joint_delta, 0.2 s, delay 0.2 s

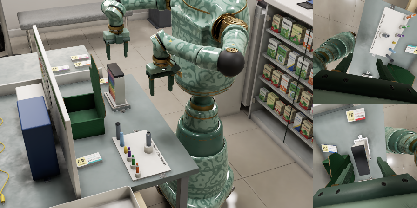R joints 85 34 -74 114 132 -129 38, 409 -124 241, 1 -1 -100, -100 6 -1, 70. L joints 103 57 -96 129 128 -107 14, 360 227 231, 0 0 -100, 100 -2 0, 70. Torso joints 396. Base. Camera 965 1387 1023, -38 -75 -55, -89 45 1

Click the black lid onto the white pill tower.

R532636519665590496546500 L497500500499496502498500 T502 B500500500
